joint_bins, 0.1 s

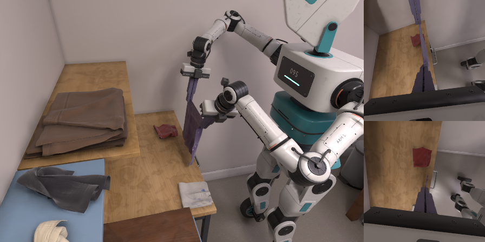R joints 124 43 -123 101 -74 69 138, 505 -218 1040, 17 4 -98, -98 -5 -18, 2. L joints 64 28 -52 102 -103 84 -27, 494 7 1037, 17 -53 -83, -98 -5 -17, 2. Torso joints 402. Base. Camera 754 756 1575, -18 -81 -55, -98 20 3

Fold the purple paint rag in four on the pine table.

128 128 128 128 128 128 128 0 128 128 128 128 128 128 128 0 128 126 128 128
